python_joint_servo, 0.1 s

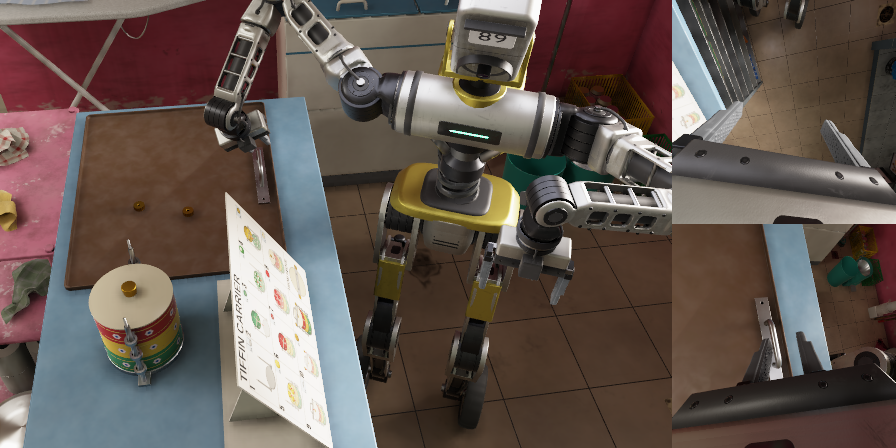R joints 59 135 -99 126 -89 87 138, -20 -483 112, -57 13 -81, -38 83 41, 34. L joints 107 41 -87 113 -73 98 -107, 379 137 265, 0 0 -100, 0 100 0, 110. Torso joints 468. Base. Camera 1174 2 1189, -67 -16 -73, -26 96 3
right.servo_j([1.026, 2.350, -1.736, 2.191, -1.548, 1.527, 2.404])
right.gripper.move(0.034)
left.servo_j([1.859, 0.721, -1.523, 1.968, -1.278, 1.702, -1.868])
left.gripper.move(0.110)
torso.move(0.468)
base.move(0.000, 0.000, 0.000)

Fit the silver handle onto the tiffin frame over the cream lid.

right.servo_j([1.029, 2.329, -1.788, 2.180, -1.576, 1.487, 2.413])
left.servo_j([1.859, 0.721, -1.523, 1.968, -1.277, 1.703, -1.868])
